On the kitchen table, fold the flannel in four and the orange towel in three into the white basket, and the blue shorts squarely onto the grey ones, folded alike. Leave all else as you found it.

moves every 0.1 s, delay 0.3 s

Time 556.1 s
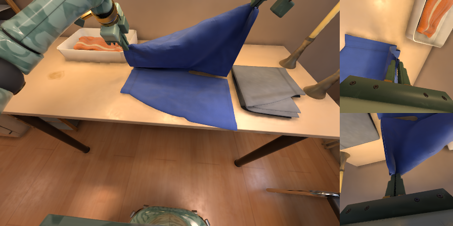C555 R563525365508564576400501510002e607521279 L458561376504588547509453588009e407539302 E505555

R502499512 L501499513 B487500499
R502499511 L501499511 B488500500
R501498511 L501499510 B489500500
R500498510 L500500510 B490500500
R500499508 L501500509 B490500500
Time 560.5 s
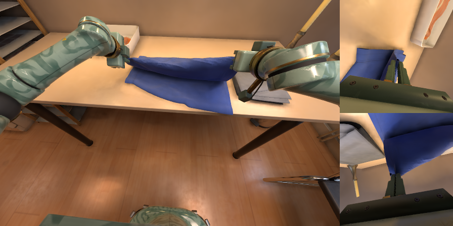C555 R559557344508542590400500509002e620544267 L454576378507570571507428570009e396554293 E505555

R496519483505500499500 L499507495503500500500
R496520484504500499500 L499506495503499500500
R497521485504500500500 L499507495503499500500
R497521486505500500500 L499506496504500500500
R497521486505500499500 L498507496504500500500
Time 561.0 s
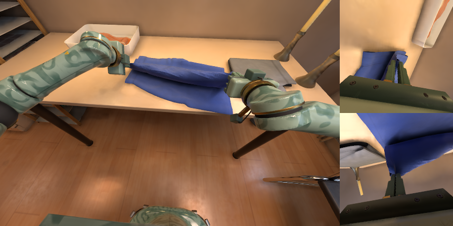C555 R557567335509533594400500510002e621551264 L454580375507566575507425565009e393557290 E505555

R496522486505500499500e498516495 L499506496503500500500
R496523487505500500500e498515495 L499507497503500500500
R497521489504500500500 L499506497503500500500
R498516492503500500500 L499504497
R499510494502500500500 L499502498501500500500
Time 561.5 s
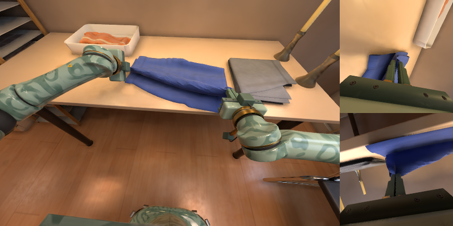C555 R555579327509525596400500509002e620560260 L453584373507561579506421561009e391560287 E505555

R499505497 L500501499
hold
hold
hold
hold
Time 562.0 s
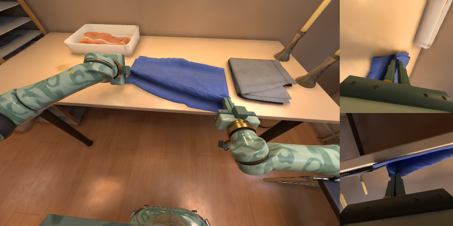C555 R554585324509521597400500509002e619566258 L453586372507559580506419559009e390562285 E505555

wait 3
R500501498505500499500 L499499499503500499500
R500504497509500499500 L499500498506500499500
R500505496510500499500 L499500497506500499500
R500506496510500499500 L499500497506500499500
R500506496510500499500e496508499 L499500497507500500500
R499505496510500499500e496507500 L499500496506500500500
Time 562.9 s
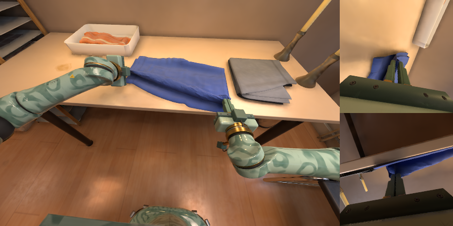C555 R554586324509513599400500509002e619568257 L453586372508555583505416554009e389563284 E505555

L499500497504500500500
R500500499502500500500
hold
L500499500
hold
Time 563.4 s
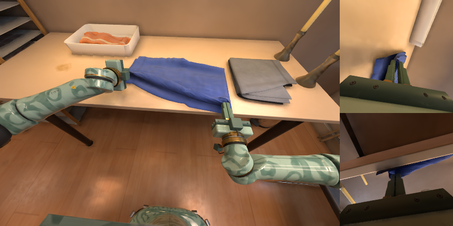C555 R553589322509498600400500509002e617572256 L453586370509546588504411546009e387565281 E505555

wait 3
R500500498500501500512 L500499498500500500505
R500501497500501500521 L500500496500499500515
R500501495 L500500492
R500500494500500500505 L500499490500500500507
R499499492 L499499489
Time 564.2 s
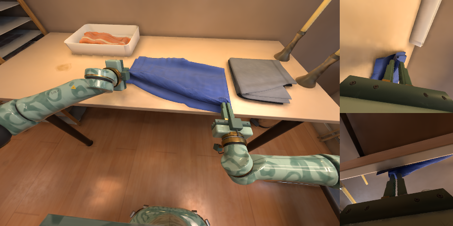C555 R553589322510498599401500510021e617572256 L453586370509546588504411546024e387565281 E505555

R499499492500500500504 L499499488500500500505
R500499492 L499499488499500500500
R500498493 L499499489
R499498493499500500500 L499499489498500500500
R499497493498500500500 L499499489497500500500
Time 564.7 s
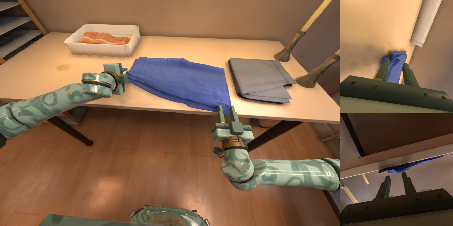C555 R553589318510498599401500510032e617573254 L452586365508547588504412547036e385565279 E505555

R499496493498500500500 L499497489
R499496494 L499496489498500500500e496493499
R499496494498500500500 L499496488497500500500
R500495494 L499495489497500500500
R500495495499500501500 L499495491
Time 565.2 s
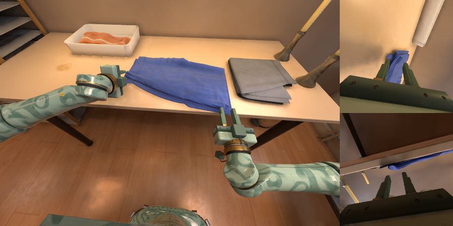C555 R553588315510501599400500510032e618574253 L452586359508550586504413550036e383564277 E505555

R500496497499500501500e500497502 L500496494499500500500
hold
L500499499
R500500499
hold
